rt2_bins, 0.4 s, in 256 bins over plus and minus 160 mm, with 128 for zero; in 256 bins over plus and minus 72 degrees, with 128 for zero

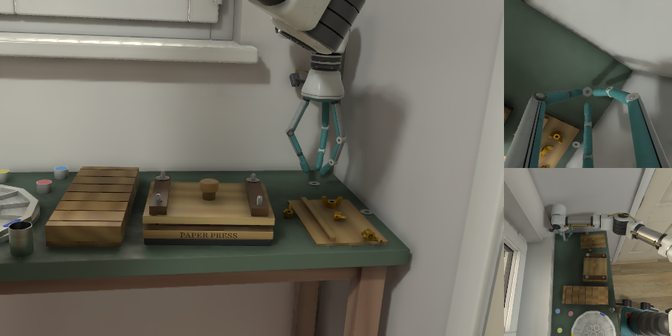R 667 -491 37, 0 0 -100, 22 -98 0, 24, tips 0 -19 200, 16 9 200, -16 9 199. Base. Camera -451 -381 380, 95 2 -30, 4 -100 5

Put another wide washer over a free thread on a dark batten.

0 127 128 118 128 128 128 219 128 128 128 128 128 128 128 128 128 128 128 128
